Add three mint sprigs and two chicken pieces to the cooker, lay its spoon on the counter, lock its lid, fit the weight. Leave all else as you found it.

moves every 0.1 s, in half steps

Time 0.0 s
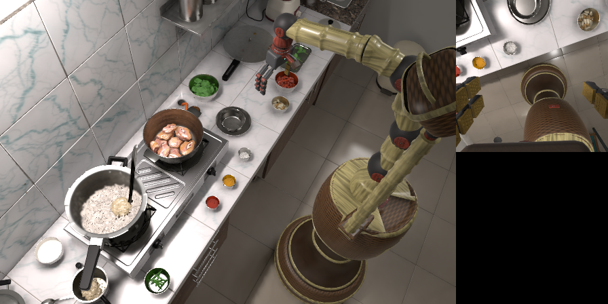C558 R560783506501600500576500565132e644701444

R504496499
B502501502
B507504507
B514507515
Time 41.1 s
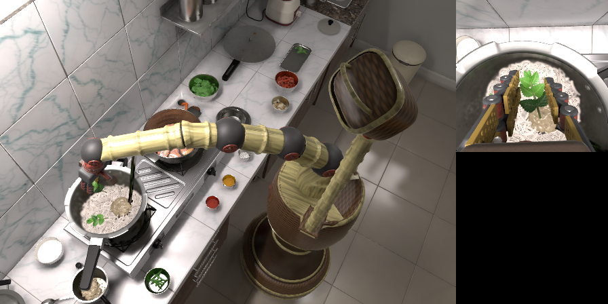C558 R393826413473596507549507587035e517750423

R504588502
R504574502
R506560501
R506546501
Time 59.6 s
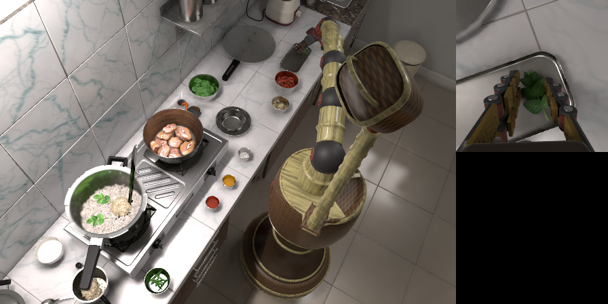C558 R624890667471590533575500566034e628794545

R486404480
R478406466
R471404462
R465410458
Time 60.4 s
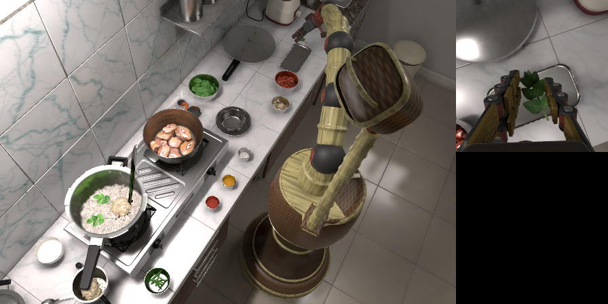C558 R614858656471590534575499566034e622760534

hold
hold
R499492496
R498492494500500500500
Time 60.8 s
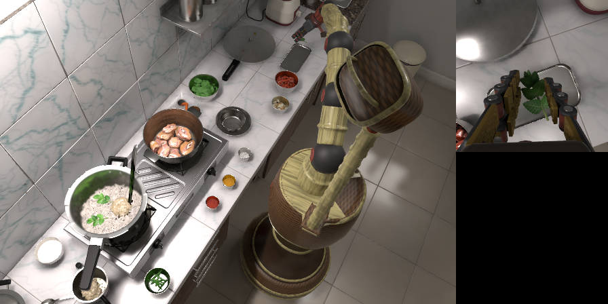C558 R614859656471590533575500566034e622760535

hold
hold
hold
hold
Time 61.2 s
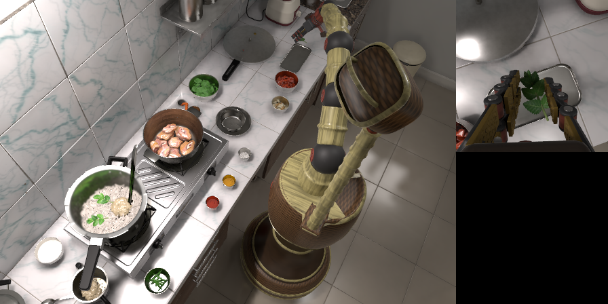C558 R614859656471590533575500566034e622761535

hold
R475484471
R443472445500498500500
R416458420500496500500
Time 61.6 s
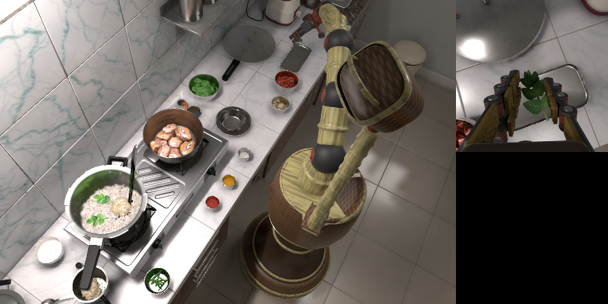C558 R608857651471590533575500566034e619754531

R405454408500494500500
R400454404500494500500
R400456404498494501500
R398456405497494500500
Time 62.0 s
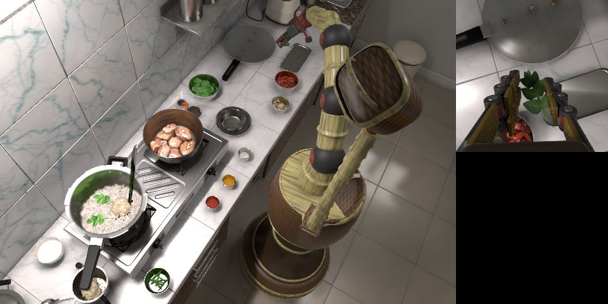C558 R587848632470590533573499569034e609737516

R398456405497494500500
R397454404498494501500
R399454403497494502500
R399454403498494501500
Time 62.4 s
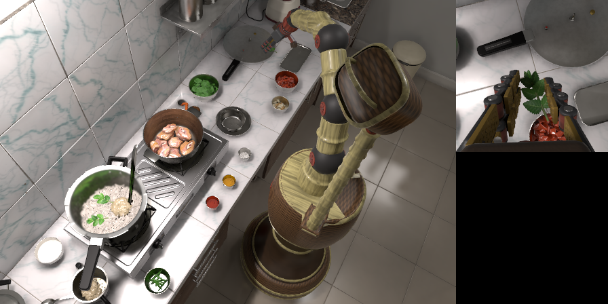C558 R568840615469590532570499571034e601724501

R398456405498494501500
R397454407498494501500
R398454405497494500500
R397454404497494500500
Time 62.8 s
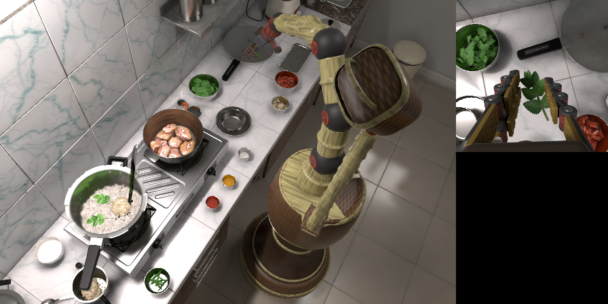C558 R544830593468590530567499574034e594716486

R397454404498494501500
R397454404497492502500
R397454404
R398454405498494501500
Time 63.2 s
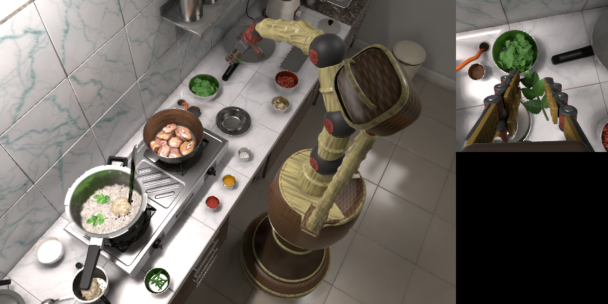C558 R522821574467590528564499577034e590710473

R397454404498494501500
R397452404498494501500
R397454404498494501500
R397454404498494501500
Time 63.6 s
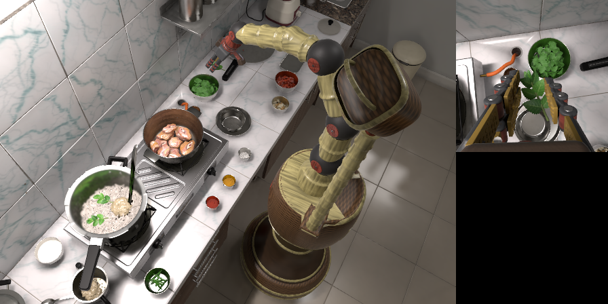C558 R500813555466590527561499579034e586707464

R397454404498494501500
R398456405498494501500
R398456405500492503500
R399458403
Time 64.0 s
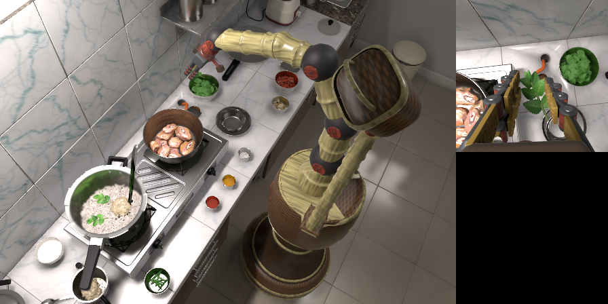C558 R478804535465590526558499581034e581706458

R402460400498494501500
R404466396498494501500
R406470395497494502500
R411478392497494502500
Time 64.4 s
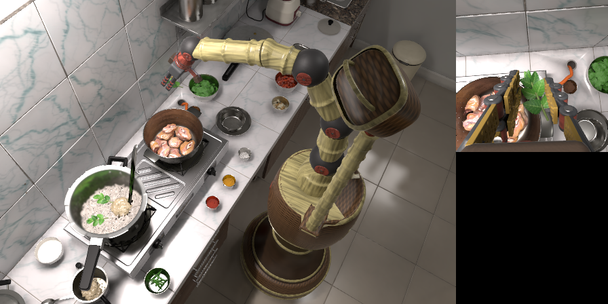C558 R456797514464590525555499583034e573707454

R414480389498492501500
R416486385498492501500
R419490383500494503500
R423496381500494503500
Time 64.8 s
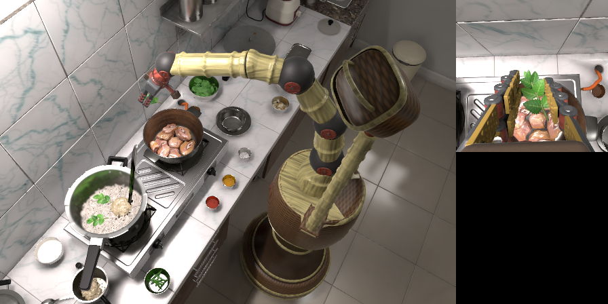C558 R437795490463590523552499586034e563710449

R427500380498494501500
R432508377498494501500
R435512377500494503500
R438516375500494503500
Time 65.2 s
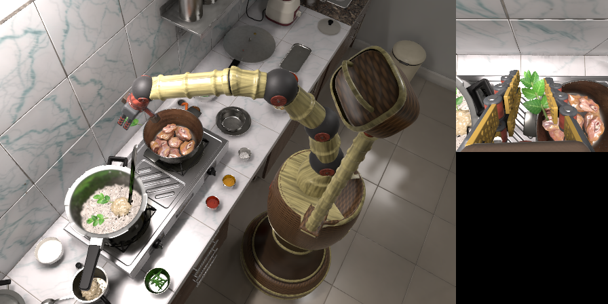C558 R421797464462590522548499588034e551716441

R441518372498494501500
R444522373498494501500
R444524373498492501500
R444524373
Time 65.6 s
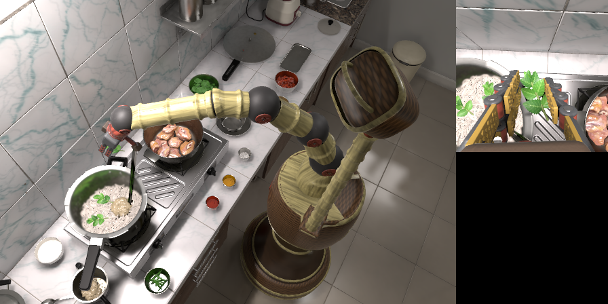C558 R407802437462590520545499590034e539725431

R447524373498494504500
R447524373500494503500
R449522379500494503500
R458518400498494501500
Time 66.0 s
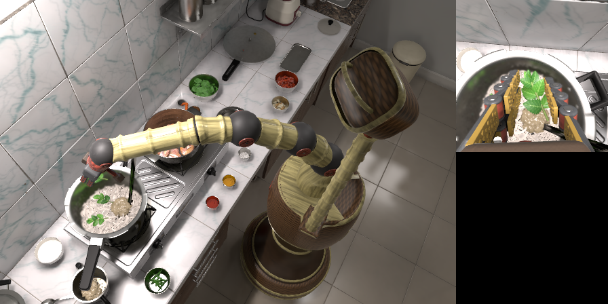C558 R396807413461590519542499591034e526739418

R471512428
R487502465
hold
hold
